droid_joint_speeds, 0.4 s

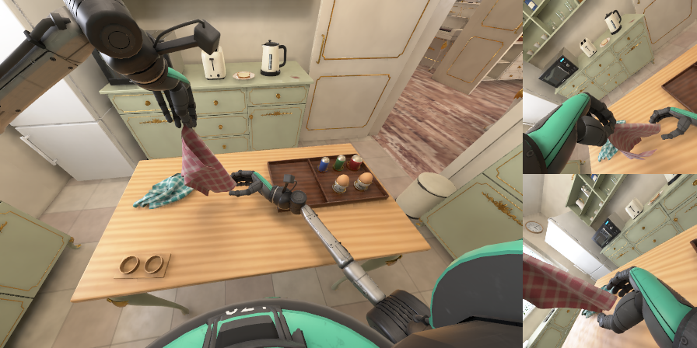R joints 4 12 -20 90 97 -35 0, 469 33 107, -3 100 -8, 100 3 0, 47, tips 15 16 124, 21 78 126, 4 78 126, -13 78 122, -27 80 109. L joints 79 41 -57 118 58 -101 62, 459 100 349, -1 -1 -100, -100 2 1, 0, tips 15 -50 120, 21 -57 125, 4 -57 124, -13 -54 121, -28 -56 109. Torso joints 368. Base. Head -8 46. Camera 90 -11 565, 67 -10 -74, -14 -99 0

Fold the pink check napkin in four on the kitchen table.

[0.03, 0.04, -0.08, -0.01, 0.05, 0.08, -0.01, 0.53, 0.000, 0.004, 0.000, 0.000, -0.005, -0.001, 0.000, -0.005, -0.001, 0.000, -0.005, 0.000, 0.000, -0.006, 0.000, 0.00, 0.00, 0.00, 0.00, 0.00, 0.00, 0.00, 1.00, 0.000, 0.000, 0.000, 0.000, 0.000, 0.000, 0.000, 0.000, 0.000, 0.000, 0.000, 0.000, 0.000, 0.000, 0.000, 0.001, 0.000, 0.000, 0.000, 0.00, 0.00]
